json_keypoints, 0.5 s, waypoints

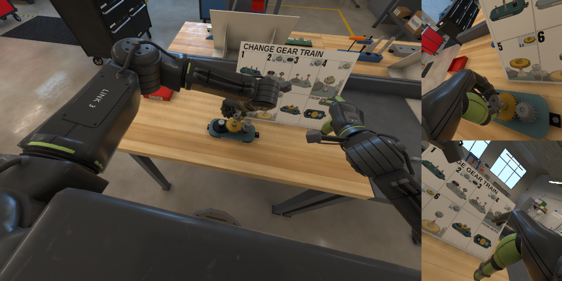R 474 -267 178, 51 -3 -86, 86 -6 51, 96, tips 15 -12 123, 23 106 124, 6 106 125, -10 40 66, -21 39 60. L 502 -2 104, 0 0 -100, -77 -63 0, 18, tips 16 -30 124, 21 -66 125, 4 -62 125, -12 -59 122, -28 -61 110. Base. Head 12 58. Camera 90 12 568, 52 11 -85, 21 -98 0
{"right": {"points": [413.3, -262.8, 281.6, 424.3, -262.8, 148.8, 524.0, -270.2, 207.7], "thumb": [15.1, -12.3, 123.0], "index": [23.2, 105.6, 124.3], "middle": [5.9, 106.2, 125.3], "ring": [-10.0, 40.0, 66.0], "little": [-21.1, 39.2, 59.6]}, "left": {"points": [501.6, -1.5, 224.3, 487.0, -13.7, 104.3, 516.6, 10.5, 104.3], "thumb": [16.3, -30.3, 124.0], "index": [20.8, -65.6, 125.3], "middle": [4.1, -61.5, 124.8], "ring": [-12.5, -58.9, 122.0], "little": [-27.9, -60.8, 109.5]}, "base": [0.0, 0.0, 0.000], "head": [0.209, 1.014]}

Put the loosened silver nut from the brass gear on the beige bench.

{"right": {"points": [413.8, -263.4, 281.4, 424.7, -263.6, 148.5, 524.4, -271.0, 207.4], "thumb": [14.9, -11.9, 123.1], "index": [23.1, 105.7, 124.2], "middle": [6.0, 106.3, 125.3], "ring": [-10.0, 40.0, 65.9], "little": [-21.5, 39.4, 59.3]}, "left": {"points": [477.1, -1.4, 226.5, 465.6, -3.4, 106.5, 488.8, -0.3, 106.5], "thumb": [15.3, -43.3, 121.0], "index": [20.1, -57.7, 123.4], "middle": [4.7, -57.6, 123.1], "ring": [-12.5, -59.7, 122.0], "little": [-27.8, -60.7, 109.5]}}
